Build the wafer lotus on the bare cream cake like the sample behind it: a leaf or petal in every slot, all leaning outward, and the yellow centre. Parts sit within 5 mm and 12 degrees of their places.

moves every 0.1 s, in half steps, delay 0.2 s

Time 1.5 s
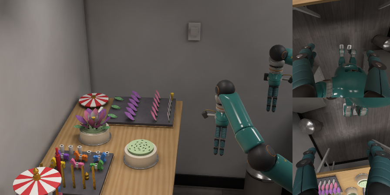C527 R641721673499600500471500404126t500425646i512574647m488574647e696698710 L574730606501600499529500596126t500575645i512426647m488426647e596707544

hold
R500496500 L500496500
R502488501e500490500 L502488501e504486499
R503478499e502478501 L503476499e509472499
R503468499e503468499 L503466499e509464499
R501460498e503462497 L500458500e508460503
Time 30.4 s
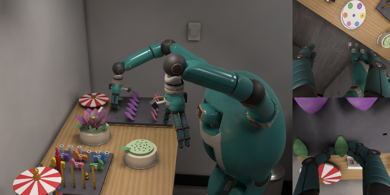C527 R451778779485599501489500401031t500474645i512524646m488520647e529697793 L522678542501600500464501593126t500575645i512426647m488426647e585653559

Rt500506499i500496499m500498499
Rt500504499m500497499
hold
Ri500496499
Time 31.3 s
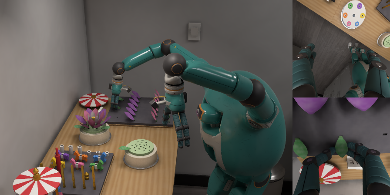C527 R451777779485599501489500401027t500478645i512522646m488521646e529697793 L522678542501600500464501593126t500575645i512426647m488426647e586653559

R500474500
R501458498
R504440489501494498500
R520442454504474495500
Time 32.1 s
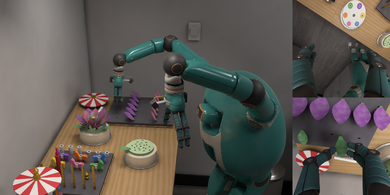C527 R458760762490599501520503402026t500478645i512522646m488520646e531691793 L522678542501600500464501593126t500575645i512426647m488426647e586653559

R548494383502434488500i500497500m500497500
R548496385502434488500
R546496385500434487500e447534465
R547496383498434489500t500504499i500496499m500497499
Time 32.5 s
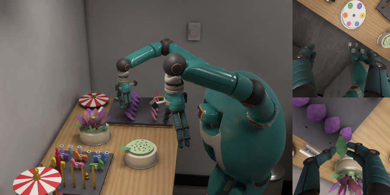C527 R469759737498600501566502425025t500478645i512522646m488520646e523697789 L522678542501600500464501593126t500575645i512426647m488426647e585653559

R549496382498434489500
R548496383496436488500
R548494383494436487500
R548496385494434487500
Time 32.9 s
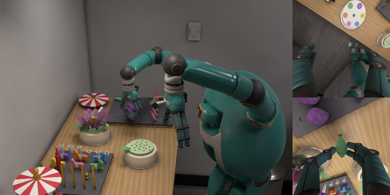C527 R480758711506600500594494466024t500479645i512521646m488519646e509706777 L522678542501600500464501593126t500575645i512426647m488426647e586653559

R548496385493434489500
R547496383491436489500e449518402
R548496383489436490500e457500398
R548496383487436489500e466502395
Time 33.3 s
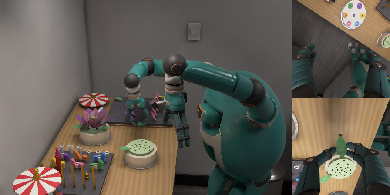C527 R491757685514599501598486517024t500479645i512521646m488519646e497712756 L522678542501600500464501593126t500575645i512426647m488426647e585653559

R548494385487436489500e474498392
R545496393487440489500e483492397
R541500404486448491500e490500406
R528510429489462494500
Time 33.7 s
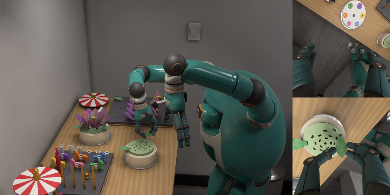C527 R502756660522598501577482562024t500479645i512521646m488519646e490711733 L522678542501600500464501593126t500575645i512426647m488426647e585653559

R518520460495476496500
R508514482496490499500
hold
hold
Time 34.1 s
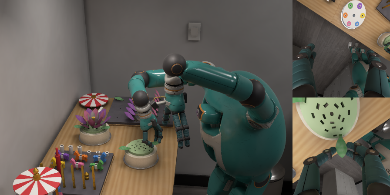C527 R507759649525597501562483577024t500479645i512521646m488519646e490714722 L522678542501600500464501593126t500575645i512426647m488426647e585653559

R499500502500500500500
R498500499
R491500489502502501500
R486500480501504503500
R483500475501506503500
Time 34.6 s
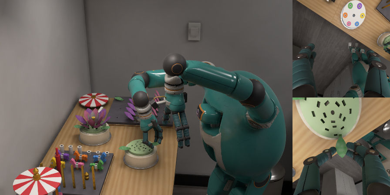C527 R506759649525597501562484577024t500479645i512521646m488519646e490714721 L522678542501600500464501593126t500575645i512426647m488426647e585653559

R484500478
R491500489501502503500
R497500497
hold
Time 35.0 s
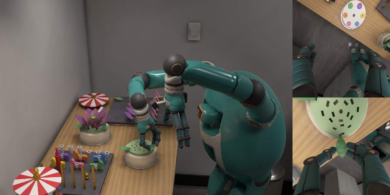C527 R503759644524597501565484575024t500479645i512521646m488519646e490713717 L522678542501600500464501593126t500575645i512426647m488426647e585653559

hold
R507500511
R514500520498502499500
R517500525
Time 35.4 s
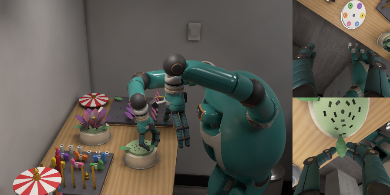C527 R503759644523597501565484574024t500479645i512521646m488519646e490713718 L522678542501600500464501593126t500575645i512426647m488426647e585653559

R515500524
R510500514
hold
hold
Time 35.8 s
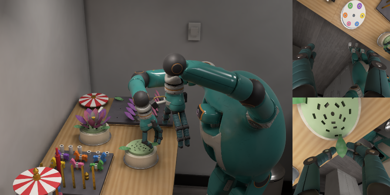C527 R507759649523597500566485574024t500479645i512521646m488519646e490713723 L522678542501600500464501593126t500575645i512426647m488426647e585653559

hold
R500502494
R498506487502496501500
R496508486
R498510487500496500500
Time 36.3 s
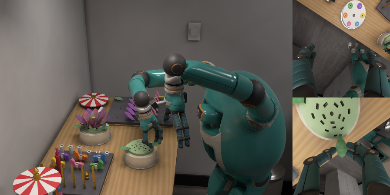C527 R507759648523597500565484574024t500479645i512521646m488519646e490714721 L522678542501600500464501593126t500575645i512426647m488426647e585653559

R499510491
R499508497
R500506500
R500506500497500503500
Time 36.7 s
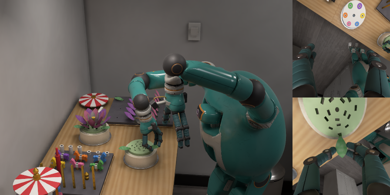C527 R506761646523597501563484576024t500479645i512521646m488519646e490715719 L522678542501600500464501593126t500575645i512426647m488426647e585653559

R500504500494500504500
R501502503494500504500
R501504503492500506500
R503504503492500506500
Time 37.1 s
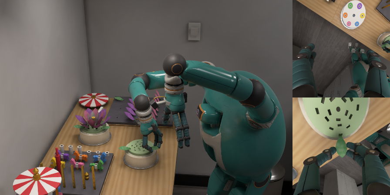C527 R506762646521598499564487576024t500479645i512521646m488519646e490715721 L522678542501600500464501593126t500575645i512426647m488426647e585653559

R501502503494500504500
hold
R500500500
hold
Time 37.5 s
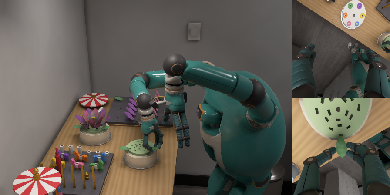C527 R506763646517598494564494577024t500479645i512521646m488519646e490716723 L522678542501600500464501593126t500575645i512426647m488426647e585653559

hold
R501504503497500501500
R501506503496500505500
R501508503496500505500
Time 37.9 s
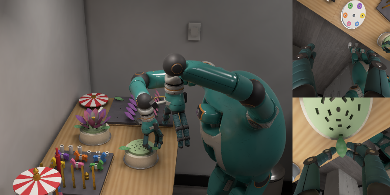C527 R506763646517598493564494577024t500479645i512521646m488519646e490716724 L522678542501600500464501593126t500575645i512426647m488426647e586653559

R502510501
R500508500
R500506500
hold
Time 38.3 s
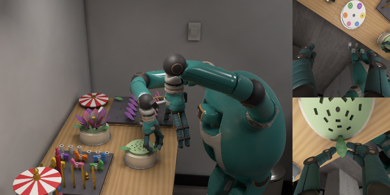C527 R507765647515598491564497577024t500479645i512521646m488519646e490717725 L522678542501600500464501593126t500575645i512426647m488426647e585653559

R500502500
hold
hold
Rt500502500i500499500m500499500
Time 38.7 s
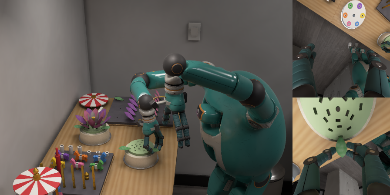C527 R507765647515598491564497577024t500479645i512520646m488519646e490717725 L522678542501600500464501593126t500575645i512426647m488426647e586653559

Rt500499500i500500501m500499500
Rt500498500i500502500m500502500
Rt500497500i500503500m500503500
Rt500496500i500504500m500504500
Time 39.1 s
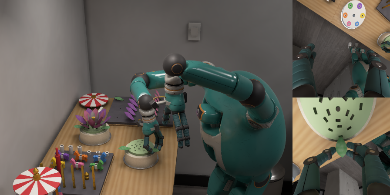C527 R507765647515598491564497577026t500478645i512521647m488519646e490717725 L522678542501600500464501593126t500575645i512426647m488426647e585653559

Rt500492500i500508500m500509500
Ri500507500m500509500
Rt500495500
Ri500503500
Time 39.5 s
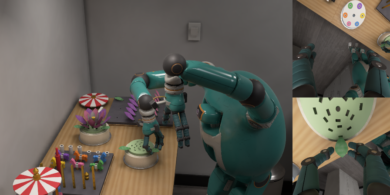C527 R507765647515598491564497577040t500471645i512528647m488527646e490717725 L522678542501600500464501593126t500575645i512426647m488426647e585653559

hold
R498492499
R497480501t500499500
R495468509500502500500
R492460516500506500500
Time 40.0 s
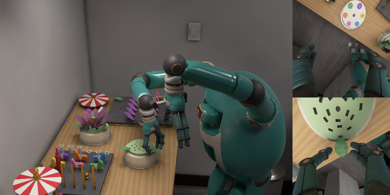C527 R506764647515598491564497577045t500469645i512531647m488531646e490716725 L522678542501600500464501593126t500575645i512426647m488426647e585653559

R486464542502518501500
R475484580506536502500
R466500607508550501500
R462504616508554501500
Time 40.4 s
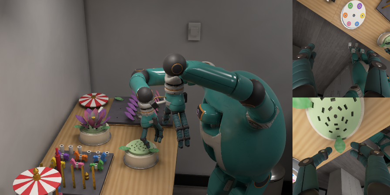C527 R504757654513599491572497569046t500468645i512531647m488531646e491712735 L522678541501600500464501593126t500575645i512426647m488426647e586653559

R464502617508554503500
R464502617508554503500
R464504619508556501500
R464504619508556503500
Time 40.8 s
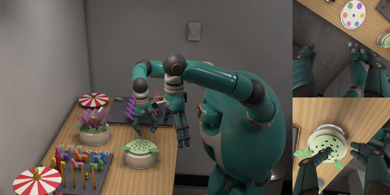C527 R495757680508599492594495534046t500468645i512531647m488531646e498708761 L522678542501600500464501593126t500575645i512426647m488426647e586653559

R464504619508554503500
R462504616505554504500
R462504618503554503500
R464504619503554503500
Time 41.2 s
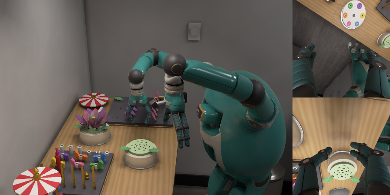C527 R487758706504600494600495492046t500468645i512531647m488531646e513700781 L522678542501600500464501593126t500575645i512426647m488426647e586653559

R464504619505556504500
R464504619502556505500
R464504619502554505500
R464504619502554505500
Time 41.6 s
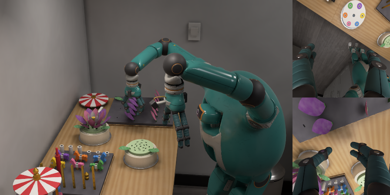C527 R478759732499600496587499451046t500468645i512531647m488531646e529690792 L522678542501600500464501593126t500575645i512426647m488426647e586653559

R464504617501556504500
R464504617500556506500
R464504619500554506500
R464504619500554506500
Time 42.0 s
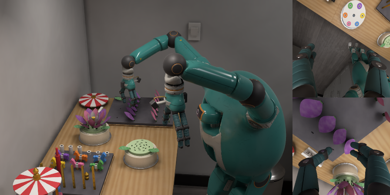C527 R470760759494600497559501419046t500468645i512531647m488531646e538683794 L522678542501600500464501593126t500575645i512426647m488426647e586653559

R464506617498556506500
R464506617497556508500
R466512611497552508500
R470526600498546506500
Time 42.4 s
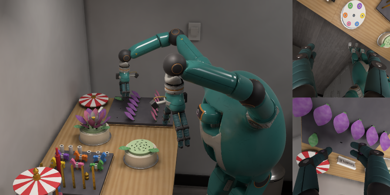C527 R461761785489599499520501402046t500468645i512531647m488531646e539683795 L522678542501600500464501593126t500575645i512426647m488426647e586653559

R477538573499532504500
R488544536501516503500
R496536511501506503500
hold
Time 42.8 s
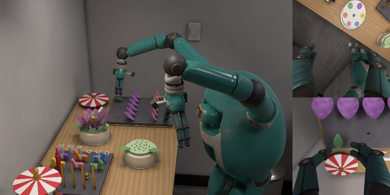C527 R455767805486599501490499401046t500468645i512531647m488531646e534690795 L522678542501600500464501593126t500575645i512426647m488426647e586653559

R501502498
hold
hold
R496518501
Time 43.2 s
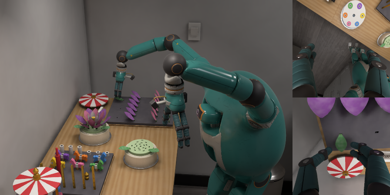C527 R455771805485599501488499401046t500468645i512531647m488531646e534690795 L522678542501600500464501593126t500575645i512426647m488426647e586653559

R493534502502500501500
R496534501
R497522501
R499510502
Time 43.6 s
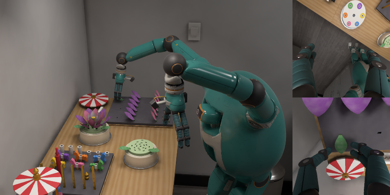C527 R454776805485599502488500401046t500468645i512531647m488531646e533693795 L522678542501600500464501593126t500575645i512426647m488426647e585653559

R500504500
hold
hold
Rt500503500i500496500m500496500
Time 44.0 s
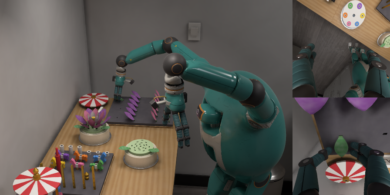C527 R454778805485599502488500401046t500468645i512531647m488531646e532694795 L522678542501600500464501593126t500575645i512426647m488426647e586653559

Rt500504500i500495500
Rt500504500i500495500m500496500
Rt500504500i500495500m500496500
Rt500504500i500495500m500496500
Rt500504500i500495500m500496500
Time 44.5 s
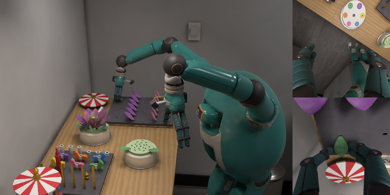C527 R454778805485599502488500401036t500472645i512526647m488526646e532694795 L522678542501600500464501593126t500575645i512426647m488426647e585653559

Rt500504500i500495500m500496500
Rt500499500i500501500m500496500
Rm500496500
Ri500500499m500496500
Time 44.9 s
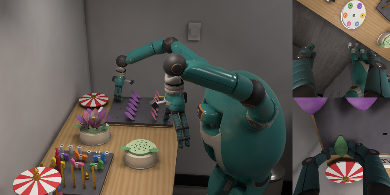C527 R454778805485599502488500401030t500475645i512523647m488522646e532694795 L522678542501600500464501593126t500575645i512426647m488426647e585653559

Rm500499500
Rt500504499i500497499
Rm500499500
hold
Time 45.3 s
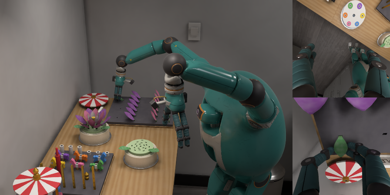C527 R454778805485599502488500401031t500474645i512523646m488520646e532694795 L522678542501600500464501593126t500575645i512426647m488426647e585653559

Rt500502500m500498499
Ri500497500
Rt500502500
hold
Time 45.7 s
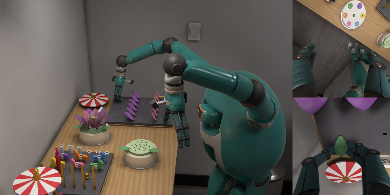C527 R454778805485599502488500401029t500475645i512522646m488519646e532694795 L522678542501600500464501593126t500575645i512426647m488426647e585653559

hold
Rt500504499i500497499m500498500
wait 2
R500492500m500497499
R500482500
R498476499
